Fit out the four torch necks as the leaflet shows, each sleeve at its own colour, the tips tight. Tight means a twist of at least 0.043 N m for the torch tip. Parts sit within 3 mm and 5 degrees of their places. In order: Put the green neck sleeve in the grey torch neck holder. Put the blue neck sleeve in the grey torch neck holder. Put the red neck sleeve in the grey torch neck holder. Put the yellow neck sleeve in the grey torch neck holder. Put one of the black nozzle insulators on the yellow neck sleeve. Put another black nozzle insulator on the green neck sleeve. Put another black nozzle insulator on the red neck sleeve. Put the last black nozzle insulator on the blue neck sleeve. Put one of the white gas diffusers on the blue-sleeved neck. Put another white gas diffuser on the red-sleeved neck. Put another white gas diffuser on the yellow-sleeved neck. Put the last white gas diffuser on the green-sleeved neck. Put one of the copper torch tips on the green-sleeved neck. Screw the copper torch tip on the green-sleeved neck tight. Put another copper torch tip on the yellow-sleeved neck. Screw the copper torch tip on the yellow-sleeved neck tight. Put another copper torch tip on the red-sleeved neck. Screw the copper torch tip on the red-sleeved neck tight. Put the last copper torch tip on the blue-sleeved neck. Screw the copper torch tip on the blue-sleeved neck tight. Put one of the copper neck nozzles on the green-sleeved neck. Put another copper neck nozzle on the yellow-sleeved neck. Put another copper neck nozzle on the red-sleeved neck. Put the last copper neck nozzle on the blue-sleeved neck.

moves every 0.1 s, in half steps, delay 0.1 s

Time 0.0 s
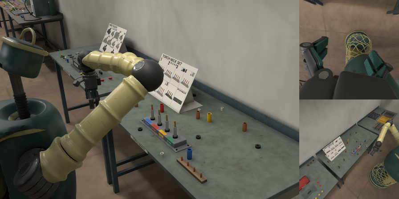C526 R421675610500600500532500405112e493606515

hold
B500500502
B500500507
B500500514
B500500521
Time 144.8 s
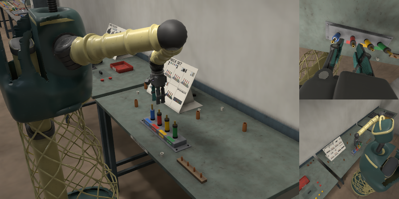C526 R502694656500600500543500410040e518579550

R500500504 B500500560
R499500503 B500500567
B500500571
B500500573
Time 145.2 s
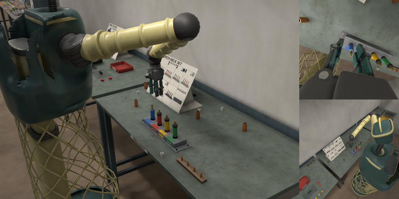C526 R499694682500600500560500420040e533579579

B500500573
B500500570
B500500564
B500500555
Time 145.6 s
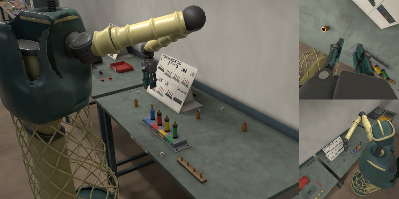C526 R489694711500600500576500435040e545579618

B500500545
B500500533
B500500520
R501500497
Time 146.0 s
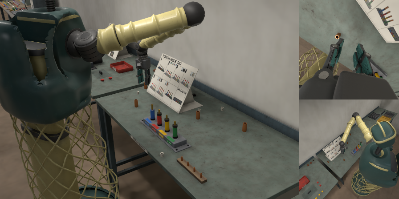C526 R481694726500600500584500445040e548579643

R500500496
hold
hold
hold
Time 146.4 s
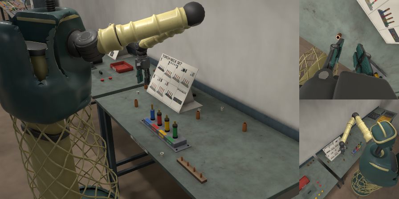C526 R481694726500600500584500446040e549579645

R505494502
R512488504
R520482508500506500500
R528478511500514500500
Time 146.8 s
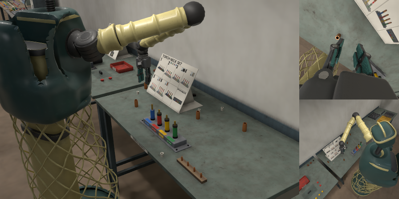C526 R483693726500600500584500445040e548578644

R535472515498524501500
R541466519497532499500
R544462520497536499500
R546462519498536501500
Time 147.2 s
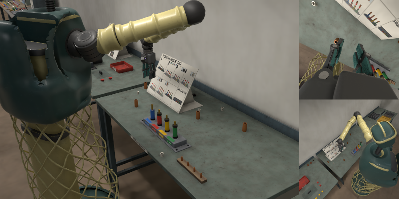C526 R491686730499600499571500429040e548576639

R545462517498536501500
R545462517499536498505
R546462519499536498500
R546462519497536499500e498494488
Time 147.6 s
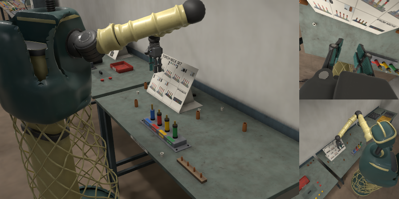C526 R502678734499600498548499412046e547574634

R547462519497536499497
R547464519498536501500
R548466521498538501500
R550468520497538499500
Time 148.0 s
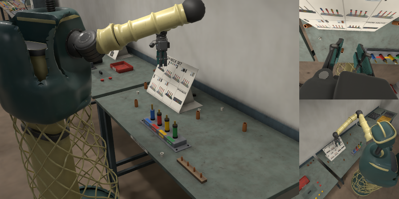C526 R512669738498600497522498402042e547572632

R553472521497536499500
R553476523499536498500
R556480524499536498500
R556482524497536499504
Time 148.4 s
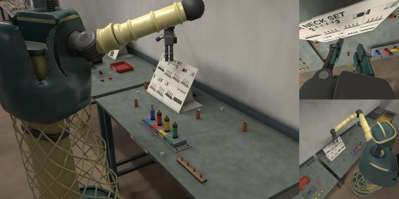C526 R524663743497600497493496400042e546570632

R556486524497536499500
R554490525499536498500
R556494524499536498500
R556496524498536501500
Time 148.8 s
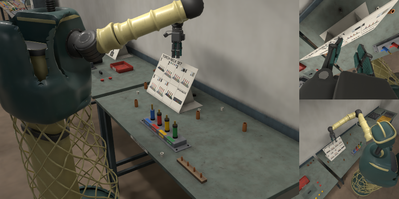C526 R537661748496600496466495406046e546568635

R557498526498536501500
R557500526499536498503
R555500527499536498500
R554500525499536498495
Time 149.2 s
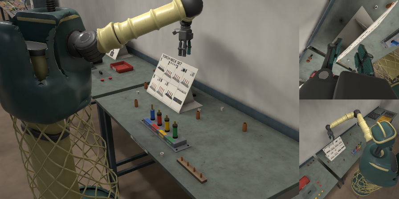C526 R550661754495600496441493420049e545568641

R554508525499536498500
R551520524499536498497
R542536521499536498500
R531548514499534498500
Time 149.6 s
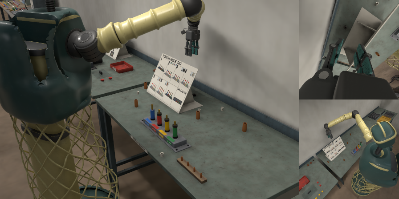C526 R562664760494600496421493440046e545569648

R516556509499520498500
R506560504
R501556502
R498550501502500499500
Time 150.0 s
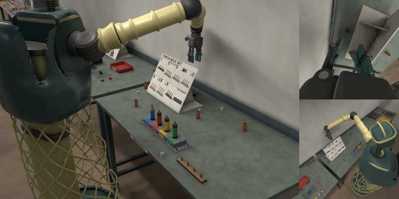C526 R565677761494600496414492450046e546573654

R498542501
R498536501
R498530501
R498524501
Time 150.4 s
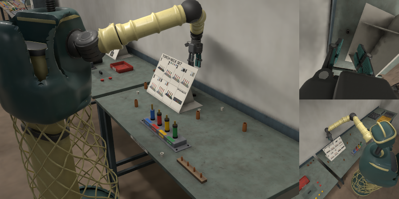C526 R565686761494600497414493450046e547577657

R498518501
R498516501
R498512501
R497508499
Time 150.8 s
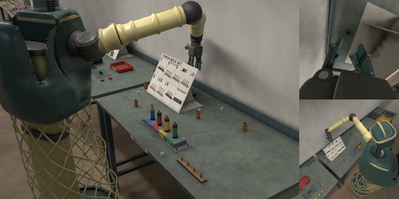C526 R565691762494600497414493450046e547580658

R497506499
R498504501
R500502500
hold
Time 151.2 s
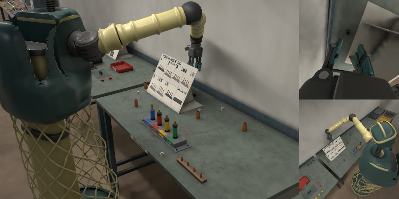C526 R565692761494600497414493450046e547580658

hold
hold
R496498501e496490508
Re489470521
Re482454532
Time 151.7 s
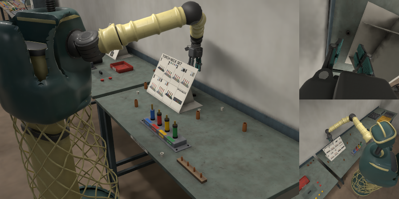C526 R565692761494600497414493450046e547580659

Re479450536
Re478452538
Re475454541
Re473456542
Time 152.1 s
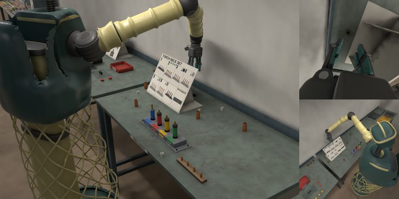C526 R565692762494600497414493450046e542569666

Re471458543
Re471460543
R500498500e480474531
R500498500
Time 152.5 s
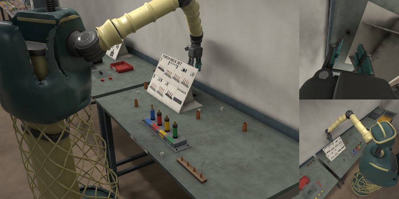C526 R565692761494600497414493450046e536560675

hold
hold
hold
R496508501
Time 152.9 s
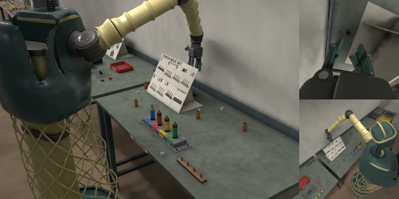C526 R566692761494600497414493450045e535559676

R496518501
R500530500
R500540500
R499548498
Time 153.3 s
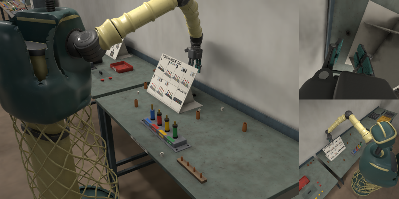C526 R565696762494600497414493450046e536561678

R497550499
R498550501e503530520
R498552501
R498554501
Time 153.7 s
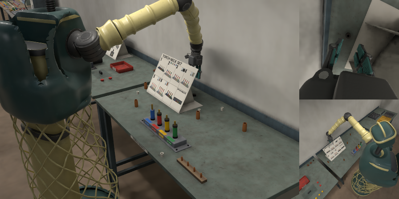C526 R565707761494600497414493450046e537568681

R499552498
R499546498
R500538500
R498530501e499518515
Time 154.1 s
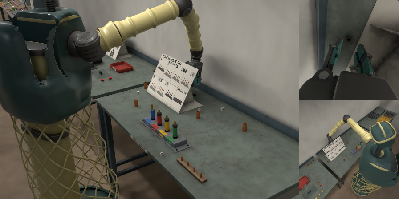C526 R565719761493600497414493450046e538576684

R497526499
R498520501
R500516500
R500514500
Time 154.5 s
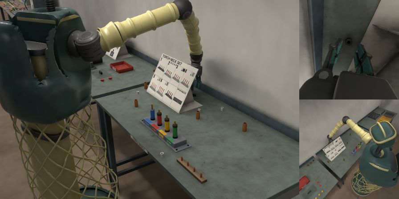C526 R565725761494600497414493450046e538580687

R500512500
R498506501
R497502499
R497502499
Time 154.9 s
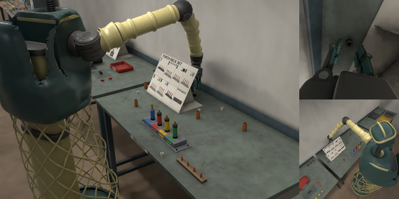C526 R566728761494600497414493450046e539582687

hold
hold
R498498501
R498498501
R498504501
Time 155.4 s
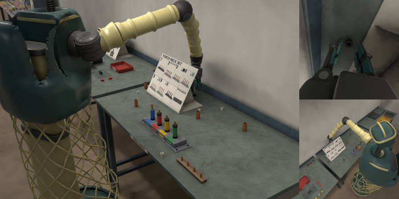C526 R565728761494600497414493450046e539582688

R499512498500500500503
R499520496500500500503
R499524496500500500495
R499522498
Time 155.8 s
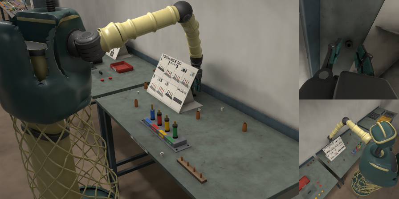C526 R565731761494600497414493450049e539584688

R499516503500500500493
R498514501
R498512501
R498510501
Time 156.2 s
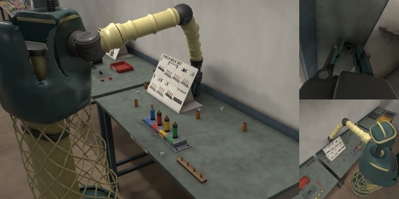C526 R565735761493600496414493450039e539588689

R498506501
hold
R499500498500500500503
R499500498500500500503
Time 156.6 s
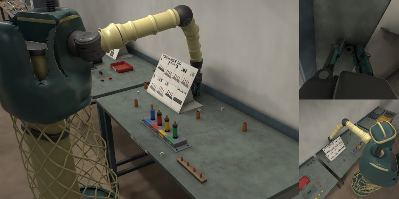C526 R565737761493600497414493450039e539589689

R498500501500500500503
R498498501499500498495
hold
hold
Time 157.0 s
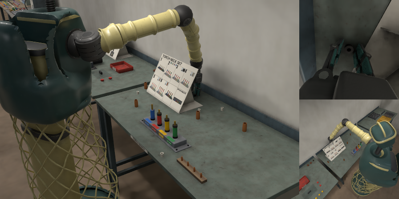C526 R565737761494600496414493450040e539589690

hold
hold
R500500500500500500478
hold
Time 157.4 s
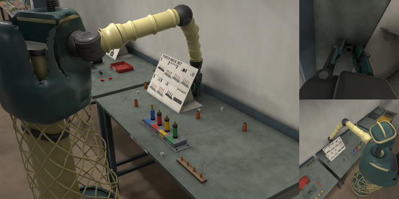C526 R565737761494600496414493450032e539589690

hold
hold
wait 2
R498490501e499492503
R498482501
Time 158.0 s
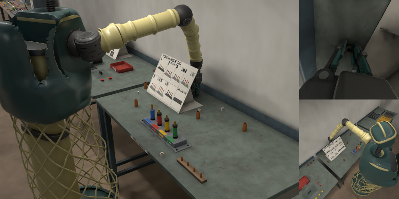C526 R565737761494600496414493450024e539589690

R498470501
R500462500
R500450500e498466488
R498444501
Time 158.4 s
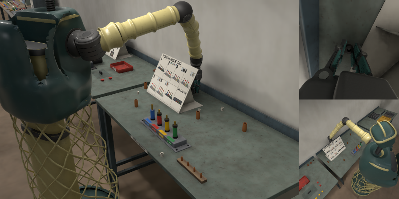C526 R566730761494600496414493450024e539584688

R498436501
R498432501e494454483
R498430501
R501430502
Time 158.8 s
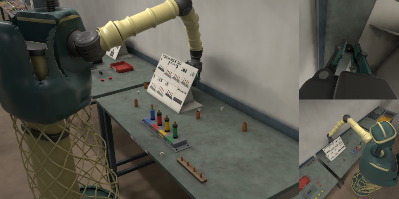C526 R565716761494600497414494450024e538574684

R500430500e494456479
R500430500
R498430501
R497432499e490462480
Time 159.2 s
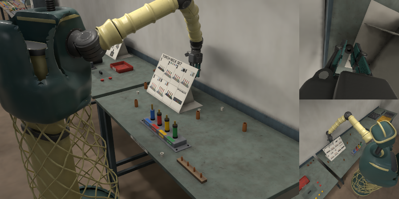C526 R566700761494600497414494450024e537564679

R500430500
R501430502
R498430501e489464481
R498430501
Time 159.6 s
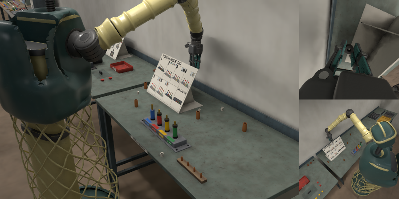C526 R566685761494600497414493450024e535556674

R496430501
R494432500e487466481
R487434499501488502500
R475438496501476502500
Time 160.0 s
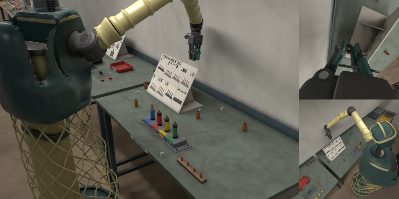C526 R565670761494600497414493449024e532548669

R459450492500468500500e488468474
R443464491500466500500
R435480492500464500500
R431492492501464502500
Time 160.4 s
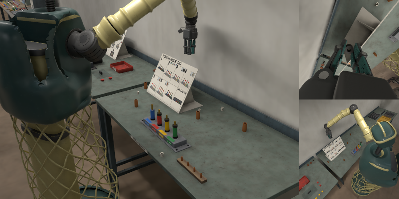C526 R555660759495600496429494429024e530541663

R432498489501464502500
R434500488503464501500e493484486
R432500489503464501500
R430500490500464500500
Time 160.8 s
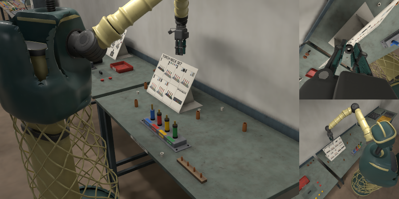C526 R540660756496600496452495412024e528538658

R430504490500466500500
R431510487501466502500
R433512486501464502500
R434514488503464501500
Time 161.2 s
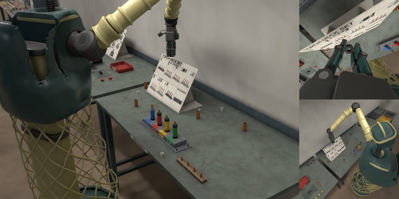C526 R525661753497600496477495403024e528536657

R434518488503464501500
R433520486500464500500
R434524488500464500500e495498517
R436528489501466502500
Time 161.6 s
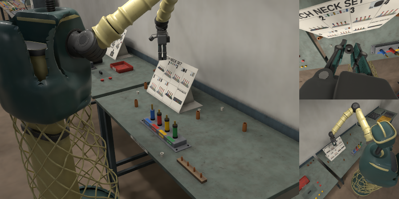C526 R510665750499600496505496400024e528536657

R438530489503466501500
R439530486503464501500
R440532488503464501500
R442534487500464500500
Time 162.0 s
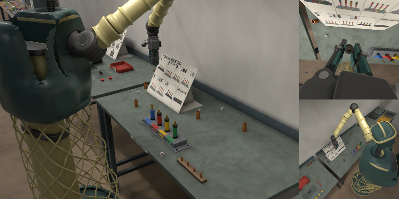C526 R497672748499600497533498405024e527537662

R442532487500464500500e494504534
R440532488503466501500
R440532488503466501500
R442530487503464501500
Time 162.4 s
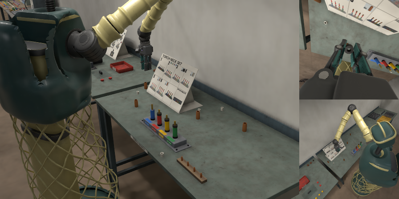C526 R484680745500600498557499418024e526538669

R442532487501464502500
R445532489500466500500
R466518494502480499500
R489504498
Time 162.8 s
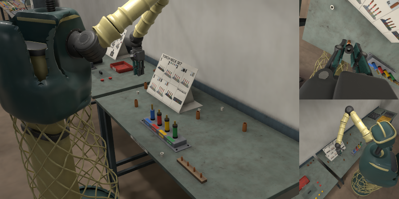C526 R472687742500600499576499435024e524541679

R499498498501500502500
hold
hold
R480512497500488500500
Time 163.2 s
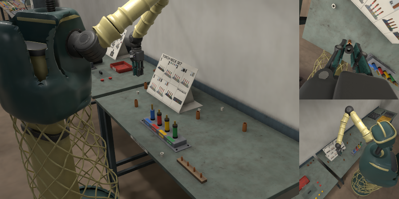C526 R472687742499600499576500436024e524541680

R461522493500478500500
R460524491502478499500
R467518493502482499500
R476514492500490500500
